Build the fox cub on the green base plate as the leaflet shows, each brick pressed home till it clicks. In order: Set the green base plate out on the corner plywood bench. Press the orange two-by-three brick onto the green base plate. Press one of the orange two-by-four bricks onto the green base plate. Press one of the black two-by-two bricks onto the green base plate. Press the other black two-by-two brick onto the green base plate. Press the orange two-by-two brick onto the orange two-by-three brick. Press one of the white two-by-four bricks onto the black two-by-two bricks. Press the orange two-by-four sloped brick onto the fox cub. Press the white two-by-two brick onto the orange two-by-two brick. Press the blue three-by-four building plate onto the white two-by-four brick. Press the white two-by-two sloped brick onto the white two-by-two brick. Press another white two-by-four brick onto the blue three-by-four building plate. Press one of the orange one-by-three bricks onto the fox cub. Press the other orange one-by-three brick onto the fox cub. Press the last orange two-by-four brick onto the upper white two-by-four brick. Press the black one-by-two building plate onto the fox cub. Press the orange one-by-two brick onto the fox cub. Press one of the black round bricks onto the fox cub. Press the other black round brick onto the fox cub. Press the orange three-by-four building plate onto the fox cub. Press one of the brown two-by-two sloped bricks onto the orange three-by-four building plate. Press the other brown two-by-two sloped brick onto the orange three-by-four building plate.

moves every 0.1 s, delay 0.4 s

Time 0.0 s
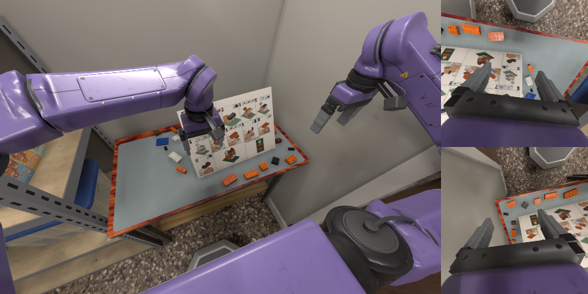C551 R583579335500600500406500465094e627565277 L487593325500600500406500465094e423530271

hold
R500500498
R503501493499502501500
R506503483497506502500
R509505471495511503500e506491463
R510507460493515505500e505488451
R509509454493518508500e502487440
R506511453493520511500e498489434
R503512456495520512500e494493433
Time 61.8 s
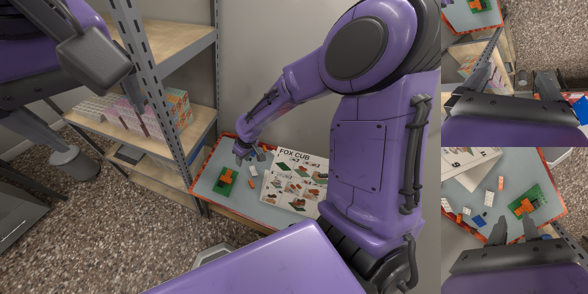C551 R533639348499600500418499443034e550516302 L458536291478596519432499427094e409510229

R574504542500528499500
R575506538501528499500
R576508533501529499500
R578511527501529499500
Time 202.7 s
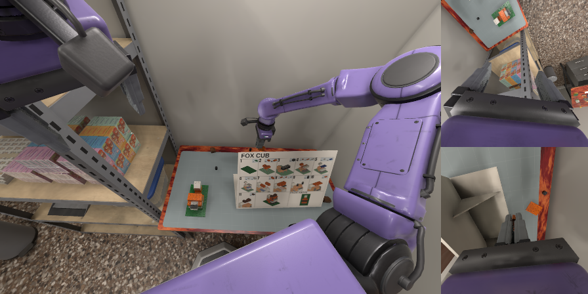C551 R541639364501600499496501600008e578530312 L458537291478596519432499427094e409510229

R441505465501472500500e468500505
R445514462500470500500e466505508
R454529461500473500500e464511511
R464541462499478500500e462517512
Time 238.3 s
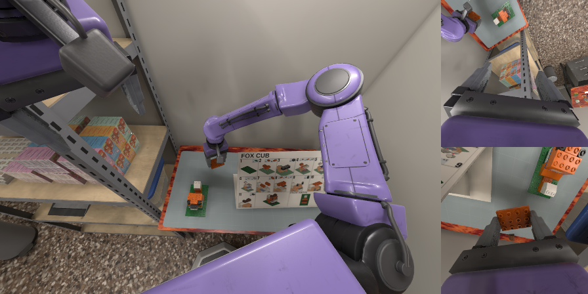C551 R492647340500600499404500473063e556542323 L458537291478596519432499427094e409510229

R465524453499505501500
R474523466499497501500
R483522478500494501500
R492515489500495501500
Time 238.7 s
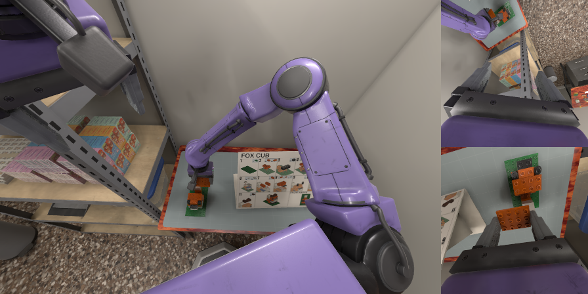C551 R477657318501600501401501511063e534539318 L458536291478596519432499427094e409510229

hold
R499502499
hold
hold
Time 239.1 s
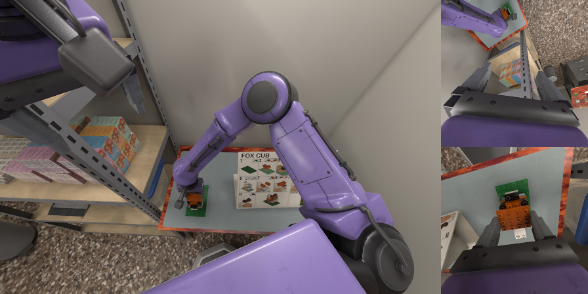C551 R471663311500600500400500506063e524543315 L458537291478596519432499427094e409510229

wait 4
R501501500
hold
R501503501
R500503500
R500505500
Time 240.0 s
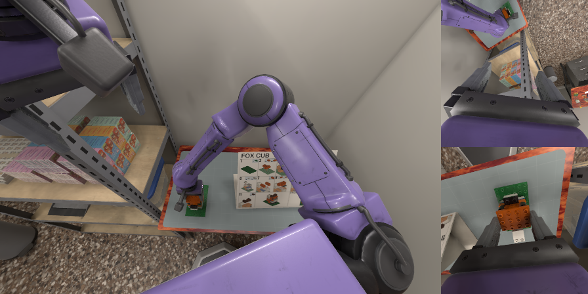C551 R471664311500600500400500505063e523543315 L458537291478596519432499427094e409510229

R500506500
R500508500e499507503
R500510500
hold
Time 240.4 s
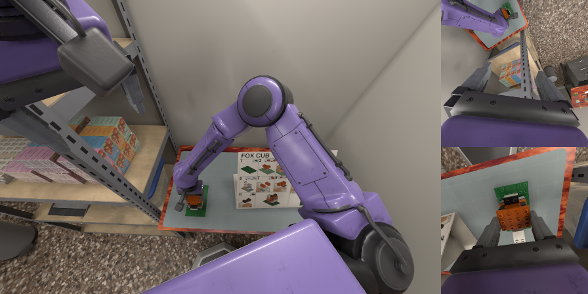C551 R471665311500600500400500505063e523544315 L458537291478596519432499427094e409510229

R500510500
hold
hold
R500504500
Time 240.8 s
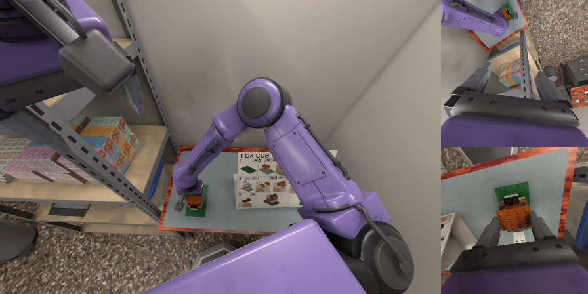C551 R470665311501600500400501505063e523545316 L458537291478595519432499427094e408510230

R500500500500500500510
R500499500500500500506
hold
hold
hold
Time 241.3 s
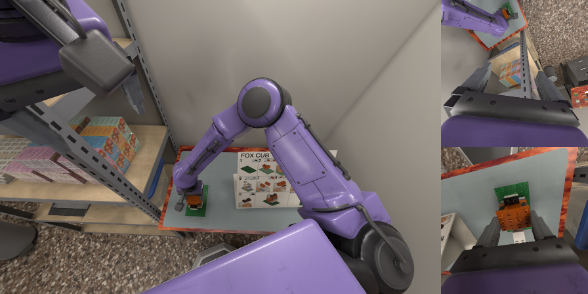C551 R471666311501600500400501505073e523545316 L458537291478596519432499427094e409510229

R500499500
hold
hold
hold
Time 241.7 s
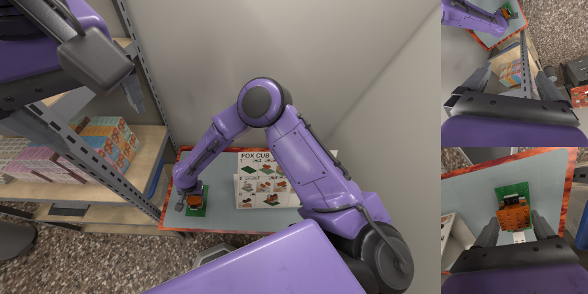C551 R471665311501600500400501505069e523545316 L458536291478596519432499427094e409510229

hold
R500494500
R500489500
R500489500
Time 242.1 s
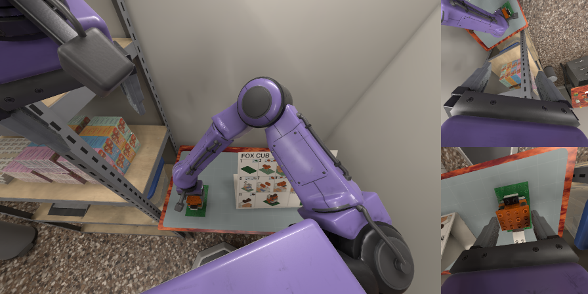C551 R471665311501600500400501505069e523545315 L458537291478596519432499427094e409510229

R500494499500500501500
hold
hold
hold
R500500500500500500469
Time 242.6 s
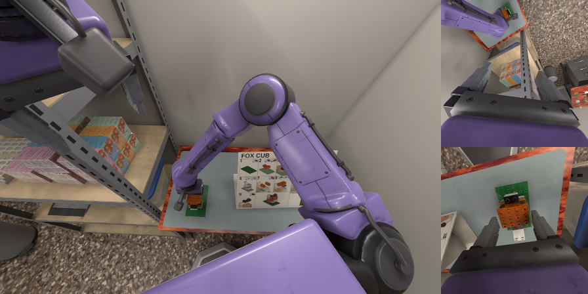C551 R471662311500600500400500505069e524542315 L458537291478596519432499427094e409510229

hold
hold
hold
hold
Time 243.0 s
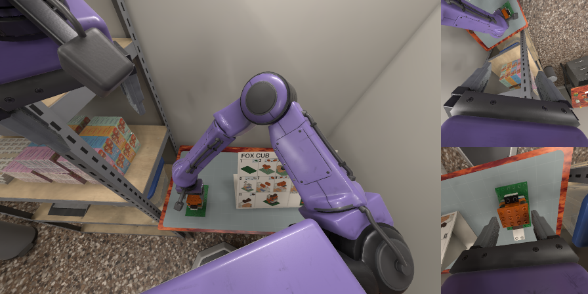C551 R471662311500600500400500505052e524542315 L458537291478596519432499427094e409510229

R500503500
R500507500
R500513500
R500516500
R500517500
hold
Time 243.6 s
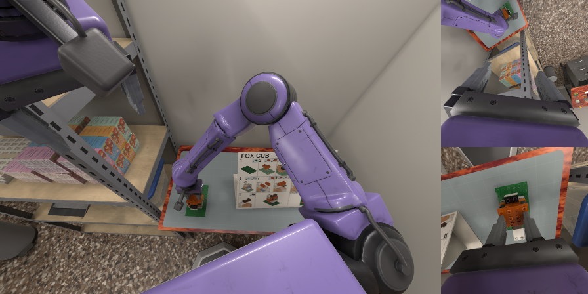C551 R471663311500600500400500505038e524543315 L458537291478596519432499427094e409510229

hold
R499501502500500500500 L498501504
hold
hold
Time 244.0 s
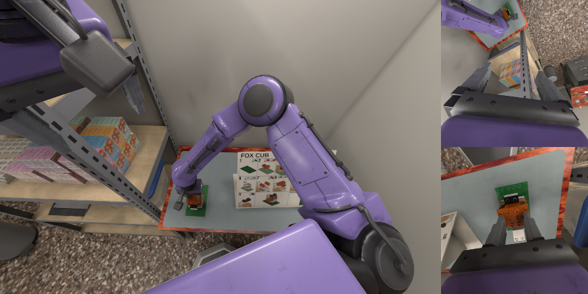C551 R470663312501600500400501505038e522544316 L458537291477595520432499427094e408510230

hold
hold
R500499500
R500497500
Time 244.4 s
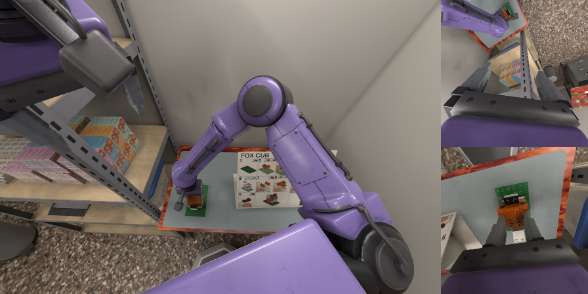C551 R470664311501600500400501505038e523544315 L458537291478596519432499427094e409510229

hold
hold
hold
hold
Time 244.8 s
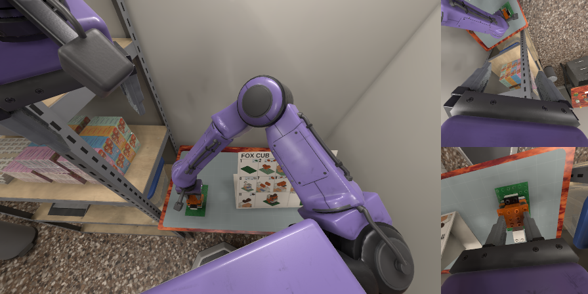C551 R470663311501600500400501505038e523543315 L458537291478596519432499427094e409510229

R504494512
R508488526
R513484546503498500500e527496512
R517486561507495500500e528498512
R520491572512491501500e524500510
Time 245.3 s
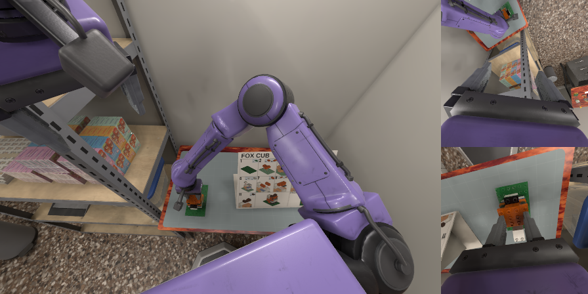C551 R471663311501600500400501505038e524543315 L458537291478596519432499427094e409510229

R520498577515488501481e519503509
R519507578516488501500e514510510
R517516577515488502500
R515523576515488502500
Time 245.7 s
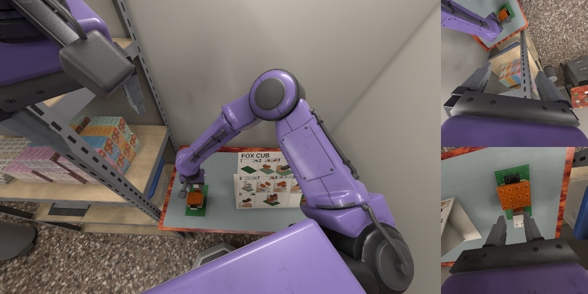C551 R474658326500600504400500502038e532542319 L458537291478596519432499427094e409510229

R513526576515487503500e506530513
R512527575514488502500e505536513
R511527574512489502500e506542513
R509526569509493501500e508548512
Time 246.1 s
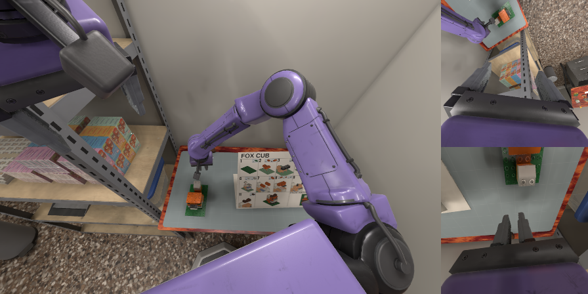C551 R481662355496597523401499486019e537547323 L458537291478596519432499427094e409510229

R508525562506495501500
R507524550
R505523536
R503516521
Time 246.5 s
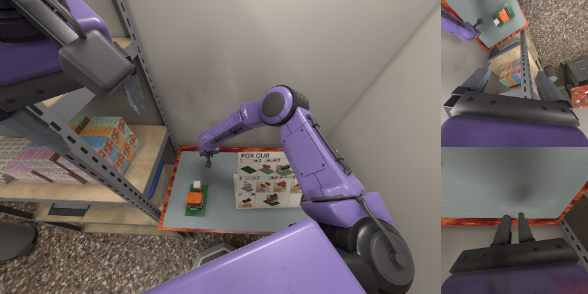C551 R484671380490593535404500474019e539560327 L458537291478596519432499427094e409510229

hold
hold
hold
hold
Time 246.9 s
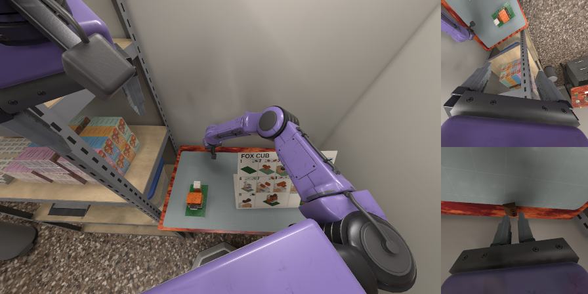C551 R487679394490592537404501472019e540575328 L458537291478596519432499427094e408510229

hold
R498503501
R498506501
R498509500
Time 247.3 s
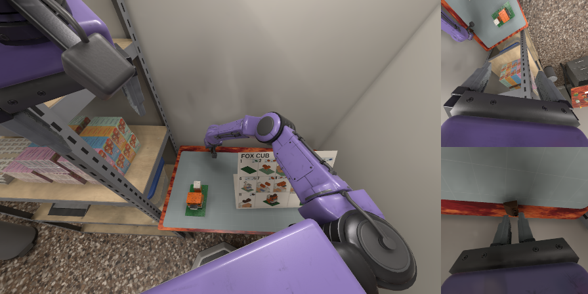C551 R487679395489592537404500472019e540576329 L458537291478596519432499427094e409510229

R499510500
R499508500
hold
hold
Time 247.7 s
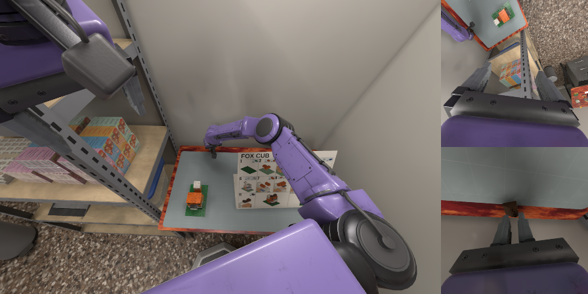C551 R486681395489592537404500472019e539578328 L458537291478596519432499427094e409510229

R500500500
R500500500500500500481
hold
hold
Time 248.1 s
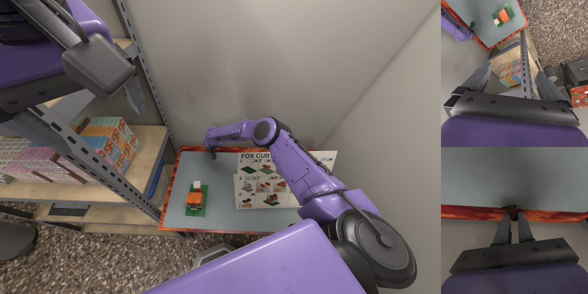C551 R486683395489592537404500472019e538580328 L458537291478596519432499427094e409510229

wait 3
R498490493
R494481483
R485477467
R477482453e484460494
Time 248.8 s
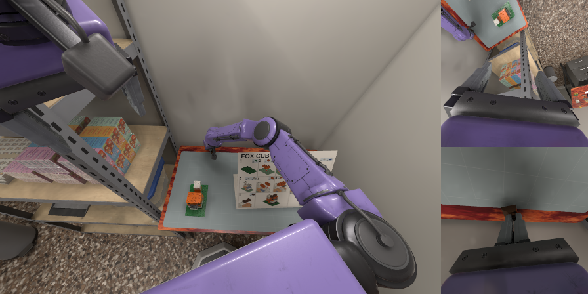C551 R486683395489592537404500472008e538580328 L458537291478596519432499427094e409510229

R472489444500500500500e476465490
R471495443e474471487
R476504451
R482511462
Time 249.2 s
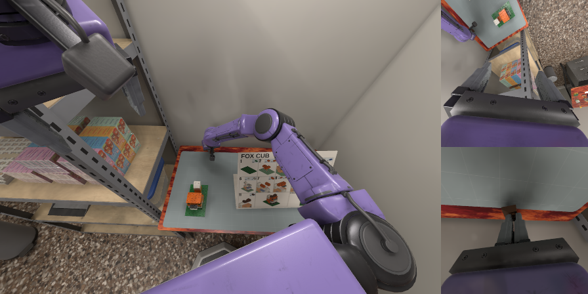C551 R480676384489592537404500472008e536569328 L458537291478596519432499427094e408510229

R489518477
R495521489
R498517497
R500511500
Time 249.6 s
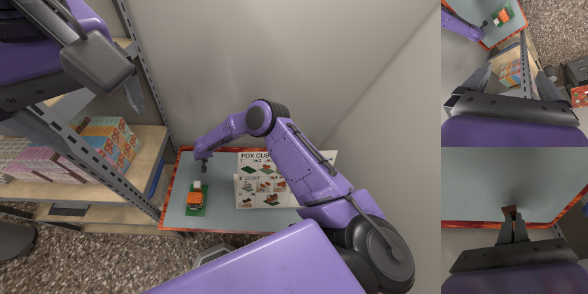C551 R473677368489592538404500472008e528562324 L458537291478596519432499427094e409510229

hold
hold
hold
hold
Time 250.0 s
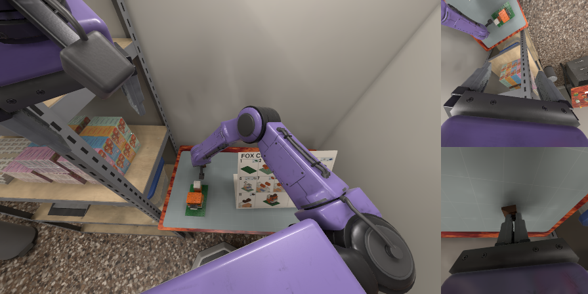C551 R472683366489592537404500472008e524566322 L458537291478596519432499427094e409510229

hold
R500501500500500500510
hold
hold
hold
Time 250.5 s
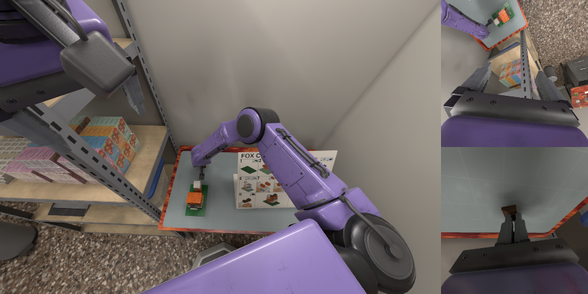C551 R472683367489592537404500472008e524566322 L458537291478596519432499427094e409510229

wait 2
R500489499497488499500
R499479498494475497500
R499472498491462495500e550499519
R499474497490455494523e551509518
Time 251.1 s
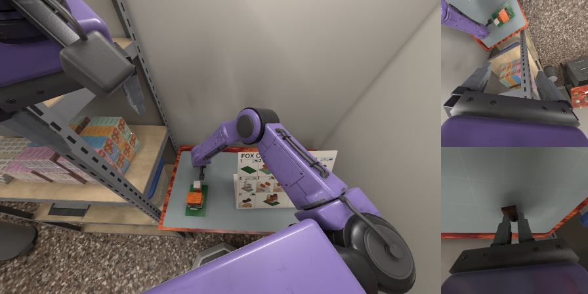C551 R472683367489592537404500472018e524566322 L458537291478596519432499427094e409510229

R500477498490451492500e545518514
R501480500491449491500e530522509
R502486502493449490500e516524505
R503494503494449489500e502526501
